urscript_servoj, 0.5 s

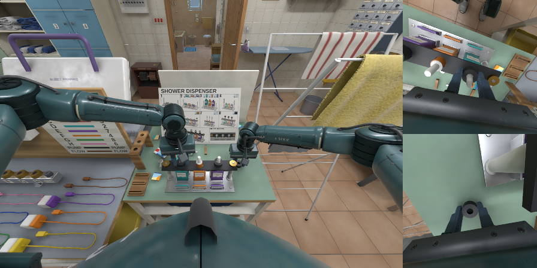R joints 76 36 -104 87 -100 68 55, 481 -181 15, 0 0 -100, 1 100 0, 33. L joints 96 27 -109 106 91 -73 -95, 410 77 133, 0 1 -100, -10 99 1, 33. Torso joints 451. Base. Head 0 44. Camera 112 0 564, 72 0 -69, 0 -100 0
servoj([1.3337, 0.6262, -1.8149, 1.5151, -1.7513, 1.1790, 0.9618]) # right
rq_move(179) # right
servoj([1.6801, 0.4696, -1.9105, 1.8582, 1.5840, -1.2716, -1.6666]) # left
rq_move(179) # left
set_torso([0.451])
set_base([0.000, 0.000, 0.0000])
set_head([-0.0022, 0.7603])

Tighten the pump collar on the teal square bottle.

rq_move(200) # right
servoj([1.6742, 0.4719, -1.9085, 1.8571, 1.5809, -1.2721, -2.6609]) # left
rq_move(200) # left
set_base([0.000, 0.000, -0.0003])
